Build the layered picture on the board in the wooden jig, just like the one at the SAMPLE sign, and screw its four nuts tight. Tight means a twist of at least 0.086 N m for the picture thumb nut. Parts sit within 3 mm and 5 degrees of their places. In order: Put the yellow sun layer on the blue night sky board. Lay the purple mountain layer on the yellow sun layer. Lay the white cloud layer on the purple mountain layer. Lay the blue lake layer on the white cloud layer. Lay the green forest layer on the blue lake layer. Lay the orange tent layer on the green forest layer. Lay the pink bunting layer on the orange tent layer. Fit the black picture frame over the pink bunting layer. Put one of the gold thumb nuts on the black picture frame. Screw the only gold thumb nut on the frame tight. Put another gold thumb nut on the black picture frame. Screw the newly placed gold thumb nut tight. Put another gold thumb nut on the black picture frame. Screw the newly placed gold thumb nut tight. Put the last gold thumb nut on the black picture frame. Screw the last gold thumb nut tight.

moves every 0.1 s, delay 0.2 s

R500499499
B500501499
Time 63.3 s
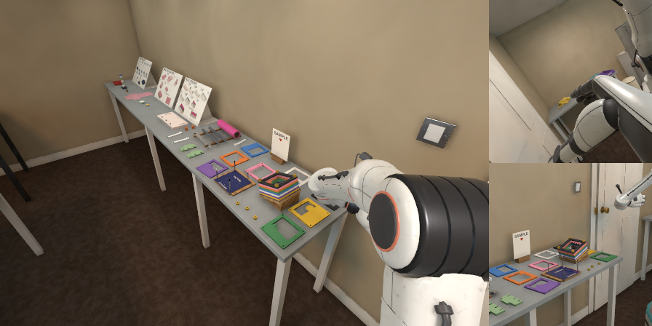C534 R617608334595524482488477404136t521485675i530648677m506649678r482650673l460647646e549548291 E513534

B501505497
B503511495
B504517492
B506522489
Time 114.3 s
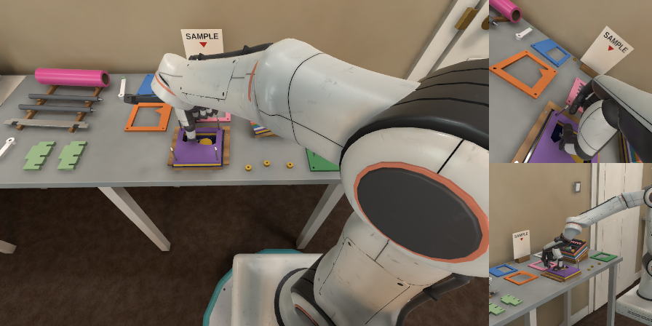C555 R462631375496600498500502600012t524542656i525587657m509563591r485560580l468559573e532529269 E500554

R501460500t500502499i500500499m499500508l501499505
R504456505500496500500m500500503r500500503l501500502
R510460512500488499500m500500503l500500502
R514471519500482498500t500501500m500500503r500500503
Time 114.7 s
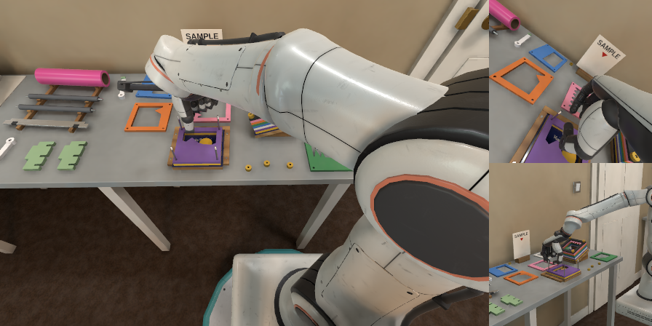C555 R462619375496600498499501600011t524543655i525589657m509562602r485558587l469557580e535529266 E500554

R516482523500479498500r500500503l500500502
R517491524500478498500m500500502r500500503l501500502
R517493523501478499500
R518495523502478499500r500499502l501499502
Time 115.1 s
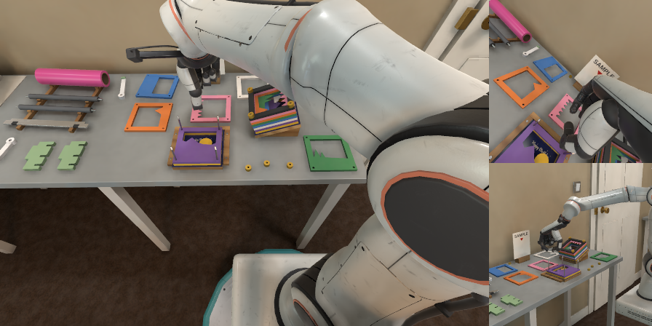C555 R468608384500600497471503596010t524544655i525589657m509562604r486558591l469556582e535529268 E500554

R518498523502479500500
R517501523502479500500
R516504522502480500500
R516507521501481499500
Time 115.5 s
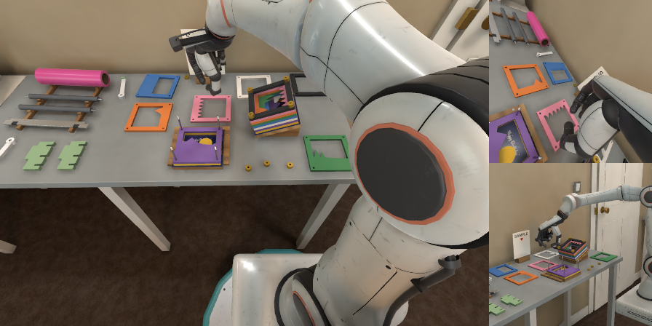C555 R476606394502600499441502581010t524544655i525589657m509562605r486557594l470555585e533530276 E500554

R513508516501484499500
R510507512501488500500
R512508514501486500500
R515511519501481500500
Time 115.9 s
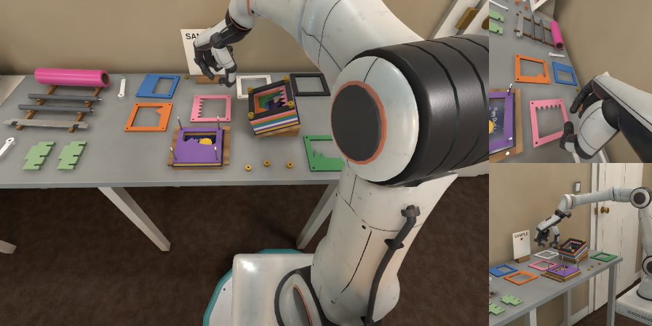C555 R481609402503600502421501561010t524544655i525589657m509562605r486557594l470555585e533533286 E500554

R517514523501479500500
R519515524502477500500
R519515524502476500500
R519516524502477500500
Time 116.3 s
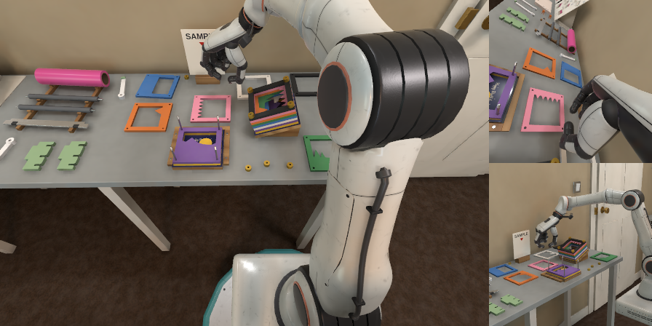C555 R488615413502600506405500531010t524544655i525589657m509562605r486557594l470555585e533539302 E500554

R517520522501479500500
R515525519501482500500
R509524511501489500500
R504519504500495499500
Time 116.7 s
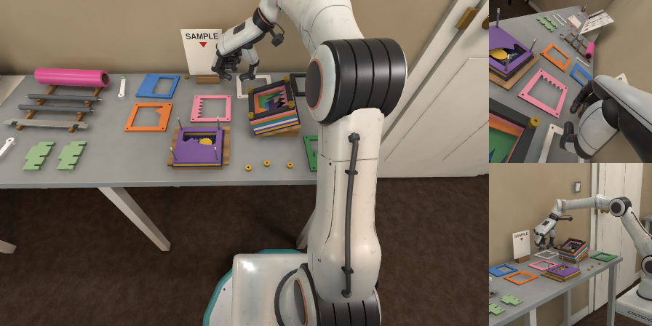C555 R495624423499600509400499499010t524544655i525589657m509562605r486557594l470555585e535552320 E500554

R501508500
hold
hold
R500499499
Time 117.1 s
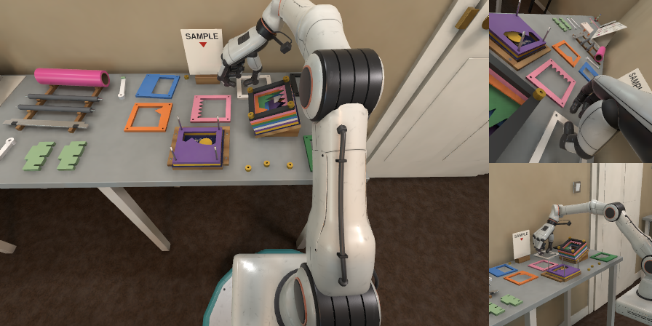C555 R497630424500600509400500494010t524544655i525589657m509562605r486557594l470555585e535555323 E500554

hold
hold
R500499499
hold
R500499499
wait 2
R499505498
R498511497500501501500
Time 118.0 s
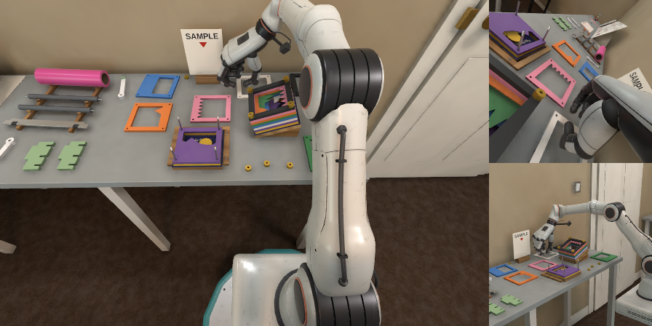C555 R496630424500600509400500495010t524544655i525589657m509562605r486557594l470555585e535555323 E500554

R499514497
R501512498
R500509499
R500506499
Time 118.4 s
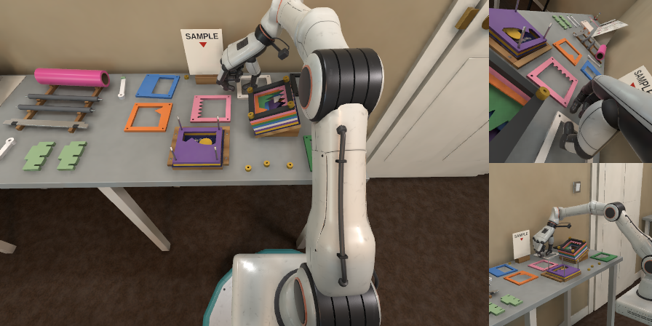C555 R496635424499600509400500495010t524544655i525589657m509562605r486557594l470555585e535555323 E500554

R501504499
R501504500
hold
hold
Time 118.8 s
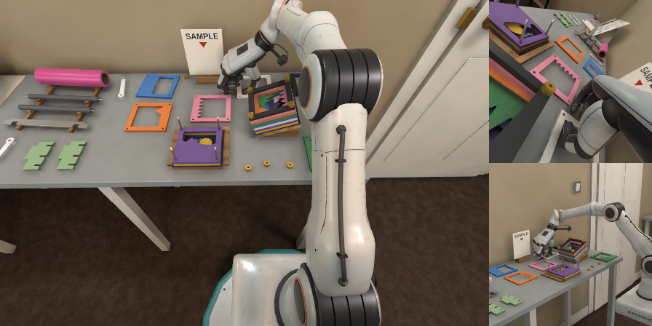C555 R495637424499600509400499495010t524544655i525589656m509562605r486557594l470555585e535555323 E500554

Ri500500501
R501501499t500502500i500498501
Rt500505500i500496501
hold
Rt500504500i500496501
Rt500503500i500496501
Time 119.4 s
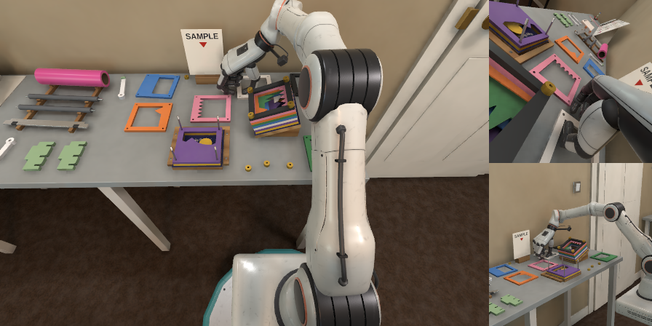C555 R495637424499600509400499495005t524548655i525586656m509562605r486557594l470555585e535555323 E500554

Ri500496501
Rt500500499i500499500
Rt501505496i501495497m500500497r500501497l500501497
Rt502509495i502491495m500500495r500500496l501501496
Rt502510495r500500496
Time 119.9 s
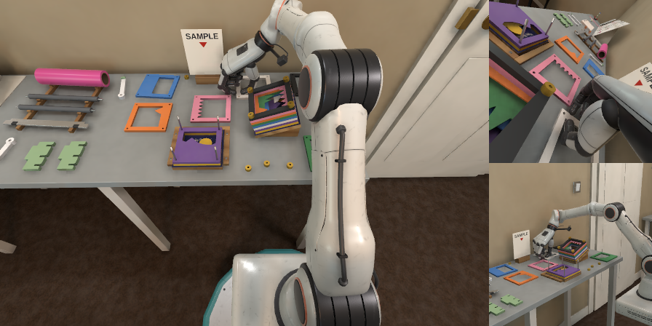C555 R495637424499600509400499495002t524550655i525583656m509562605r486557594l470555585e535555323 E500554

R502499499t501511496i501490496m500500495r500500496l501501496
R502494499m500500496r500500496
R501487499i502490496m500500496r500501496l501501497
R500476500m500500496r500501496l500501497
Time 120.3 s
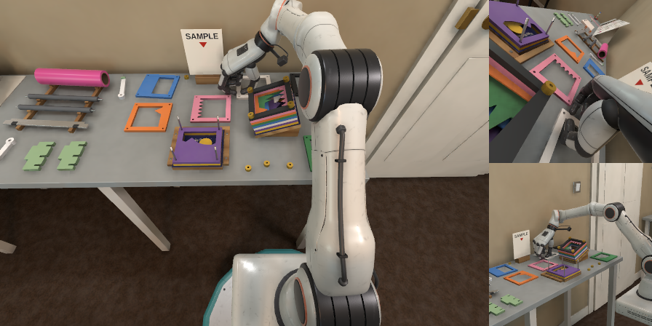C555 R496637424499600509400500495000t524551654i526582656m509562597r486557587l470557579e535555323 E500554

R500467500500502500500i502489495m500500496r500501496l500501497
R499456500500508500500m500500496r500501496l500501497
R498448501500516500500m500501496r500501497l500501497
R497444502500521500500
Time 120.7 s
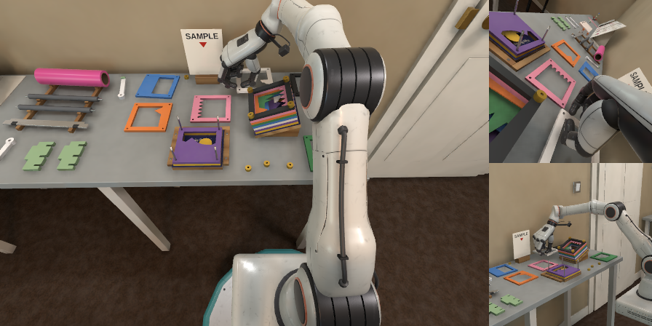C555 R495623424500600509400500501000t524551655i526582656m509562592r486558582l469558575e535552320 E500554

R496444502500523500500i502490495m500502498r499502498
R496450500500524500500
R496456497500525500500
R496467493501525500500
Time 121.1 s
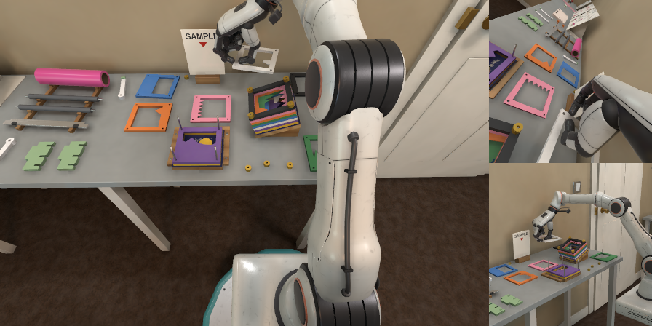C555 R494602425502600508405500530001t524551655i526582656m509564589r486560580l469559573e534545311 E500554

R497478489501525500500
R497485485501525500500
R496491482501525500500
R496496480501525500500
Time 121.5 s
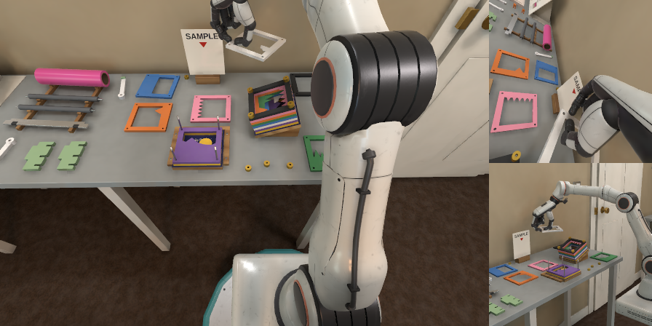C555 R492589421505600505427500568001t524551655i526582656m509564589r485560580l469559573e533537298 E500554

R497500480501524500500
R497503481500521499500
R497504482500519499500
R498504484500517499500
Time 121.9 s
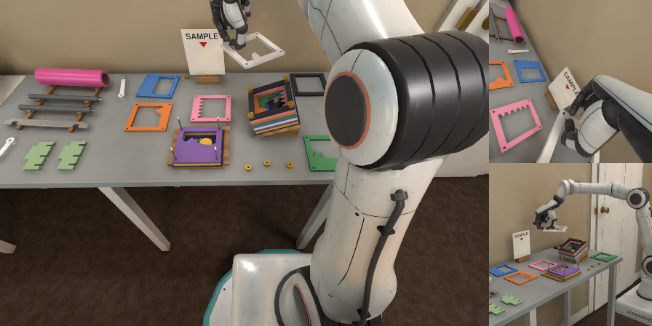C555 R490589413506600503456500590001t524551655i526582656m509564589r485560580l469559573e533532284 E500554

R498504484500516500500
R497507481499519500500
R497508478499522499500
R496508477499524499500
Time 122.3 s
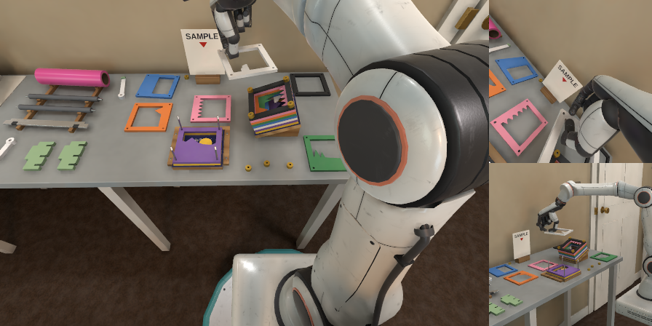C555 R489591407505600502479499598001t524551655i526582656m509564589r485560580l469559573e533530276 E500554

R497508477499525499500
R497508477499526499500
R497508477499525499500
R497509477499525499500
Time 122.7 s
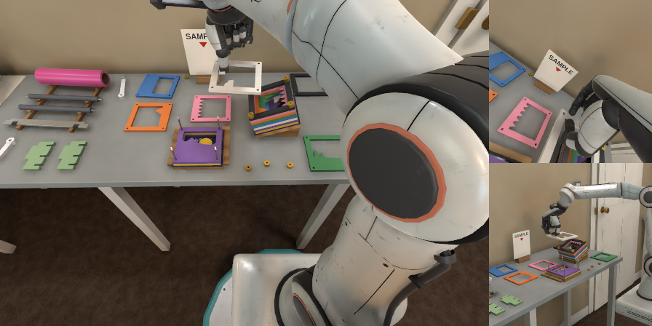C555 R488594397505600500517500599001t524551655i526582656m509564589r485560580l469559573e532530272 E500554

R497509477499525499500
R497509476498525499500
R497509477498525499500
R497510476498525500500
